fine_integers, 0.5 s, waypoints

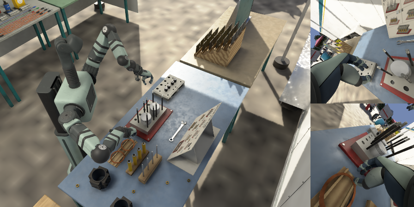R 364 -80 58, 0 -1 -100, 47 88 -1, 17, tips 13 24 104, 20 54 105, 5 55 105, -8 34 56. L 458 219 282, 4 -2 -100, -86 -52 -3, 23, tips 12 -22 104, 20 -57 105, 5 -57 106, -8 -34 55. Base. Camera 619 -1017 1428, -6 67 -74, 100 8 -1
36447,-7954,5794,-7659,-30432,103,1745,1287,2433,10407,2024,5421,10515,517,5456,10486,-830,3390,5577,45837,21875,28193,-27327,15461,-781,2268,1209,-2164,10435,1956,-5666,10540,520,-5717,10578,-827,-3368,5535,0,0,0

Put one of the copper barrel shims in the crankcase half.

36348,-7763,1630,-7489,-30461,102,1746,1290,2489,10375,1940,5452,10509,519,5409,10487,-829,3398,5578,45826,21892,28182,-27319,15462,-783,2273,1220,-2190,10441,1951,-5642,10536,517,-5664,10573,-829,-3367,5545,-12,4,1
